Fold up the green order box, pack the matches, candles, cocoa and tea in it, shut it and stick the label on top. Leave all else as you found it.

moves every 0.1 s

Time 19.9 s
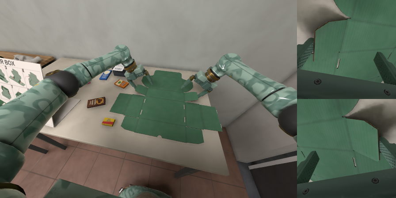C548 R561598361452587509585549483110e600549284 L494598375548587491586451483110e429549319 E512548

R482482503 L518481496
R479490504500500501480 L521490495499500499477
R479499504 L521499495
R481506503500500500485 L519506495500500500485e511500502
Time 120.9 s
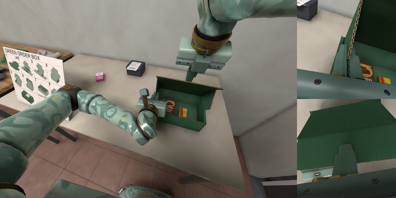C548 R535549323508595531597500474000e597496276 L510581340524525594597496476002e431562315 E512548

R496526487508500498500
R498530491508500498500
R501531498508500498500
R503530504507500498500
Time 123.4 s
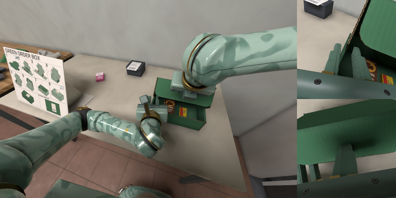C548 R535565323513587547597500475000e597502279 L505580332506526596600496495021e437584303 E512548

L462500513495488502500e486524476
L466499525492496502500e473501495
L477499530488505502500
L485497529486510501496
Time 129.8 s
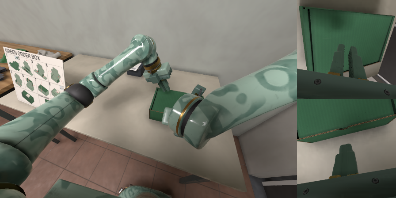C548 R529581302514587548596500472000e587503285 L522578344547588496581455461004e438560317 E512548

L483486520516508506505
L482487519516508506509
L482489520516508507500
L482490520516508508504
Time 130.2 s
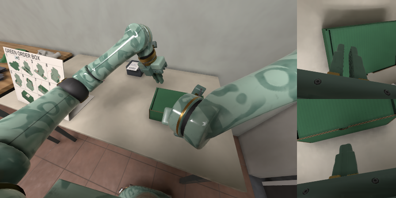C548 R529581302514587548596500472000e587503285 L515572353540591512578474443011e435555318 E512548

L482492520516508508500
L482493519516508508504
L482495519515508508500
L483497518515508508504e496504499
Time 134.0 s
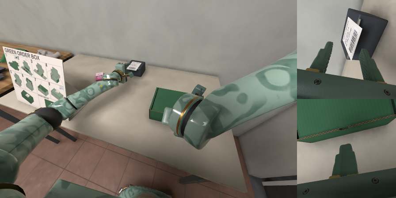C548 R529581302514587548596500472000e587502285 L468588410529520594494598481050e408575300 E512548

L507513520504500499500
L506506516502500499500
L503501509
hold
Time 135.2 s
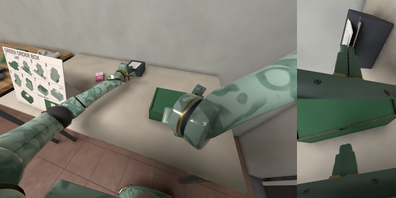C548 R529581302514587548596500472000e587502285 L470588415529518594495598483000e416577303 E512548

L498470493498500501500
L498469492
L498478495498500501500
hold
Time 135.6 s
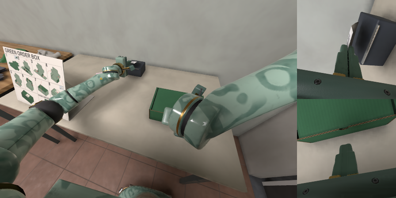C548 R529581302514587548596500472000e587502285 L469578413528521594494598480000e410570304 E512548

hold
hold
R508492508498501502500 L505491490499501500500
R517484518495502504500 L510482480496501501500
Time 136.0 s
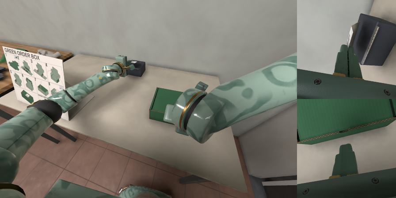C548 R531579305513588546596501471000e590503284 L471576410529522593494597479000e409569304 E512548

R525478525492504506500e543509481 L516477470491501503500e494493500
R527474528490505508500e540510479 L520478464487502504500e492478506
R529473530488506509500e533508480 L524482460486503505500e494481506
R528473530487507509500e522505484 L525485460488503505500e501483509
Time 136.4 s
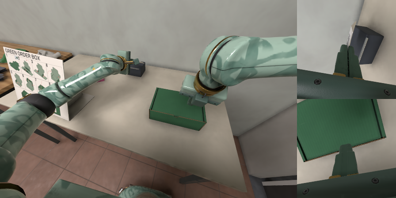C548 R543568317506595530593506463000e606506275 L479568395530540587487592463000e406563306 E512548

R528473530487507508500 L529489459492504503500e505491507
R529472530487507508500 L530491460497503501500
R529472530488506507500 L531494460502503499500
R527474528489505506500 L532496460507503497500
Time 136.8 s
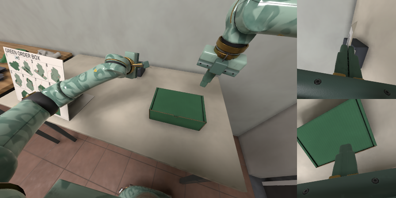C548 R555557330497599511588508452000e609506273 L492565379533541585484591462000e409562308 E512548

R517484518494503503500 L531499461511502495500
L530503461513502494500
L531508462512502495500
L529510466509502496500
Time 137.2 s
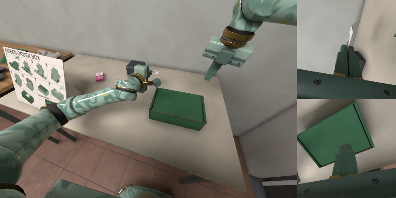C548 R558554333495600508587508451000e608506274 L505567363538524589490597478000e415574305 E512548

L519508479
L507502492502500499500
L500500499
hold
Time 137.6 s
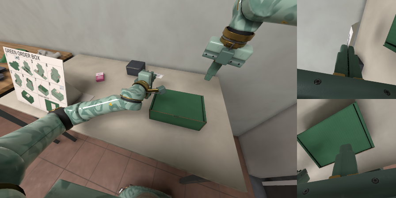C548 R558554333496600508587508450000e608506274 L508569359539521590492598481000e419578303 E512548

B500499501
B497495507
B493487518
B488478530
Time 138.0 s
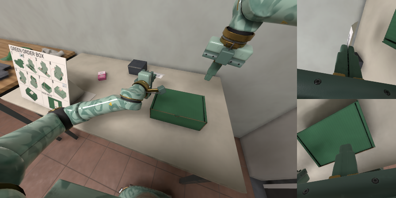C548 R558554333496600508587508450000e608506273 L508569359539521590492598481000e419578304 E512548

B484469542
B480463551
B478458558
B477455562
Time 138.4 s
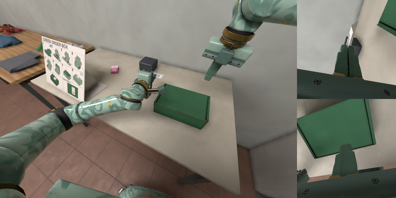C548 R558554333496600508587508450000e607506273 L508569359539521590492598481000e419578306 E512548

B477454562
B478456559
B480460554
B483467546
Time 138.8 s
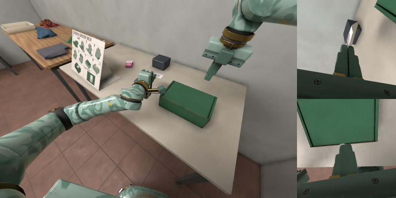C548 R558554334496600508586508450000e607506273 L508569359539521590492598481000e418578306 E512548

B486474536
B491484523
B496493511
hold
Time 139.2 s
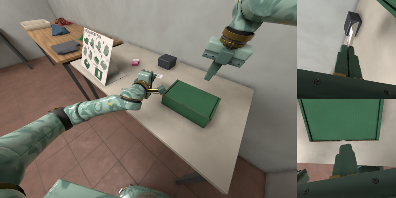C548 R558554333496600508587508450000e608506274 L508569359539521590492598481000e418578303 E512548

hold
hold
hold
R504502506497501501510 L512498489499502501500
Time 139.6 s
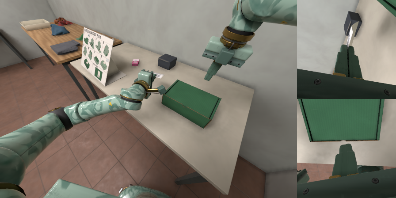C548 R558554334495600508586508450000e608506274 L509569359539521590491598481000e418578303 E512548

R508506513495503502515 L525497479499505501500
R511509516493504503500 L538497472498510501500
R511509516493504503511 L545497469498514502500
R511511517492504503500 L549498469499513501500e531500507
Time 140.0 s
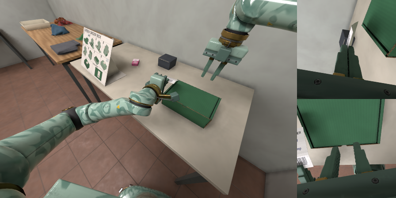C548 R562558341492600498583506445026e604509278 L525568347552524582486597480000e428580304 E512548

R512514517491504503507 L551500473500509499500e537502504
R512519516491504503500 L552503476501506498500e542504500
R510521514492504503503 L551505478501505498500
R507524512492504503500e482524515 L548512479501505499500
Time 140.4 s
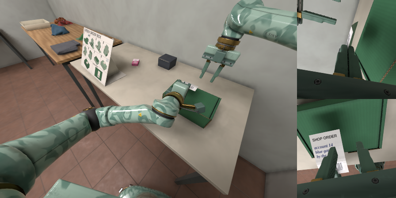C548 R567566347486598485580502439036e596515285 L547570338559522577487598482000e445581305 E512548

R506523510493504503500e483527514 L541517482501504499500
R504516505496502502500e490518509 L524513489
Re497506503 L508505496
hold
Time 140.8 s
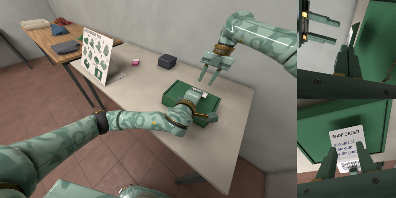C548 R568572349483597480578501437036e592522289 L556574334561521576487598484000e454583302 E512548

hold
hold
hold
hold
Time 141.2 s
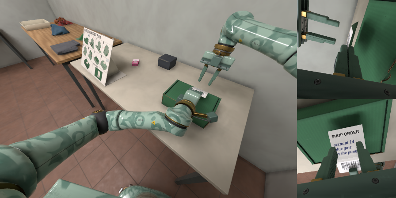C548 R568572349483597480578500437036e592522289 L556574334561521576487598484000e454583302 E512548

L499499500
hold
hold
hold
R499511500 L498509498
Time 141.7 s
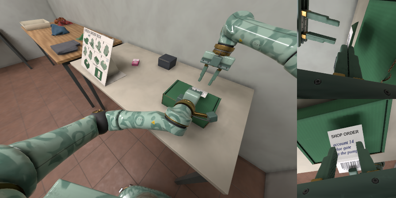C548 R568572349483597480578501437036e592522289 L556574334561521576487598484000e454583303 E512548

R499523500e502519503 L497519497
R500530500 L497524497500501500500
R500528500500501500500 L498521497
R499523500 L498518497
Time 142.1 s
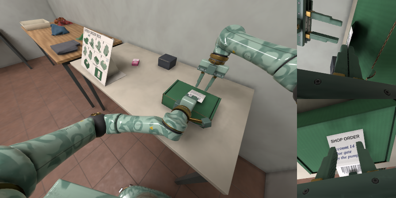C548 R568583349483597480578500437036e593530289 L554583333562521576487598484000e451586300 E512548

R499518500 L499513497
R500516500 L499507499
R500515500 L500503499500500500514
R499510499 L500500499
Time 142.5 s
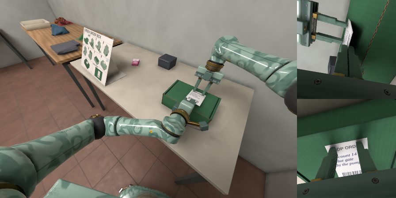C548 R568590350483597480578501437037e592534289 L554587333562521576487598484011e450587299 E512548

R500505499500500499500
hold
hold
hold
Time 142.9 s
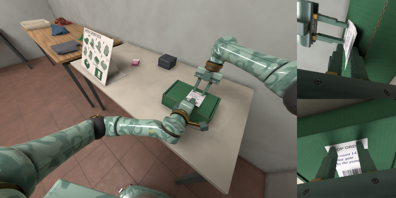C548 R568590350484597480578500437036e592534290 L554587333562521575487598484014e450587300 E512548

L499499499
L492497492
L485495484
L482494479
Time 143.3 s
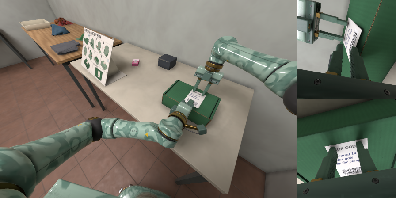C548 R568590350484597480578500437036e592534290 L550585328562521575487598484014e447589298 E512548

L484494480e489507494
L490496488e493503498
hold
L500500500
L500500500
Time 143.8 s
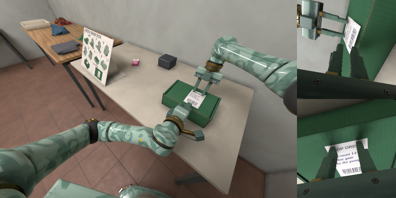C548 R568590350484597480578500437036e592534290 L547584324562521575487598484014e444591297 E512548

R500504499 L498499500500500500510
R500496499 L490494502499500502500
R499488498501500500500 L480489505497500503515
R494488493506500496500 L470484507495500504500
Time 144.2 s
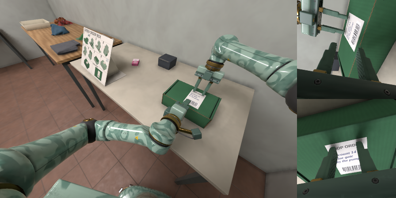C548 R568588349484597481578500437036e593533289 L542582324562524575484597482039e441590297 E512548

R488494485510500491500 L464481508493500505516
R485499481513500489500 L462480508493500506500e474486510
R486502482513500490500 L463481508494500506500e475484511
R491509488508500494500 L476487505
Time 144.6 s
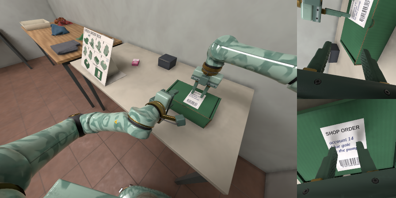C548 R563587343498600498578500437036e604529283 L527574328560536572477593473055e430585301 E512548

R496516495 L492495502498500501500
R500513499
R500503500
R500494499
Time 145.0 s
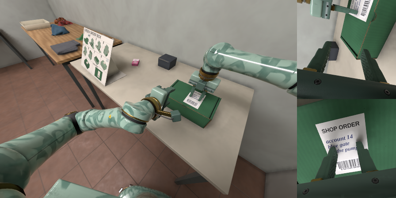C548 R562591342500600500578500437036e604530283 L525573328559538571476593471055e429584302 E512548

R498487497
R488487486500500500500
R479496474
R484508479
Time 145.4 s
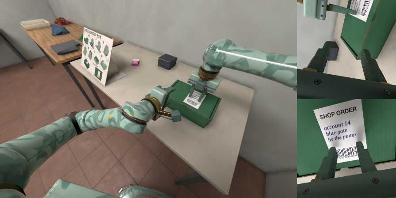C548 R557587336500600500578500437036e606527282 L525573328559538571476593471055e429584302 E512548

R494516492
R499513499
hold
hold
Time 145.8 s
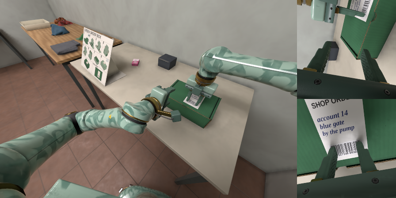C548 R556591335500600500578500437036e606529282 L525573328559538571476593471055e429584302 E512548

R500491499
R501478496500500500505
R508470486
R515472474500500500506
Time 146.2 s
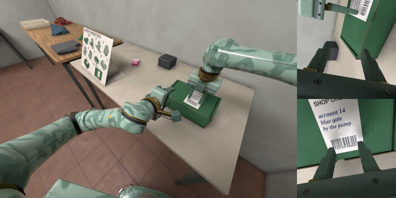C548 R557584332500600500577500437041e608524279 L525573328559538571476593471055e429584301 E512548

R521479465
R523485462499500500507
R523487460499500500500
R523487460500500500506
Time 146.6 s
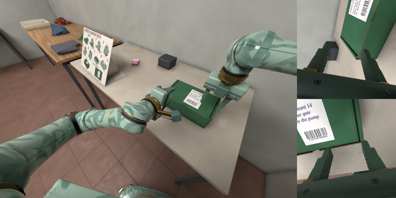C548 R566576317500600501577500437054e620520267 L525573328559538571476593471055e429584301 E512548

R523487459
R522488462
R514493476
R505498491
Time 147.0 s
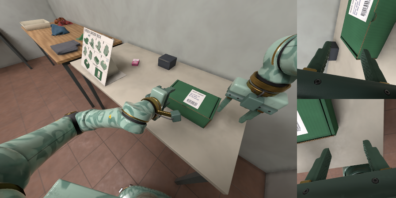C548 R574572303500600501577501437060e628518253 L525573328559538571476593471055e429584302 E512548

hold
hold
R500499499
hold
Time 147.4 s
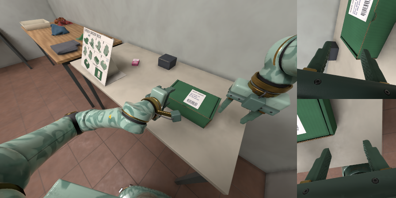C548 R575572303500600500577500437060e628518253 L525573328559538571476593471055e429584302 E512548

hold
hold
hold
hold
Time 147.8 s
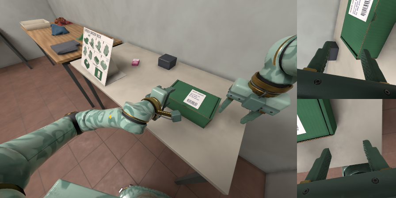C548 R575572303500600500577500437060e628518253 L525573328559538571476593471055e429584301 E512548

hold
hold
hold
hold
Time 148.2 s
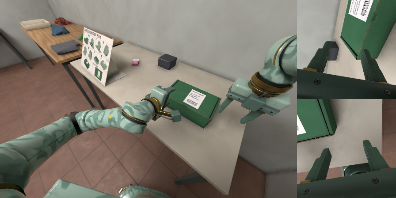C548 R575572303500600500577500437060e628518253 L525573328559538571476593471055e429584301 E512548

done
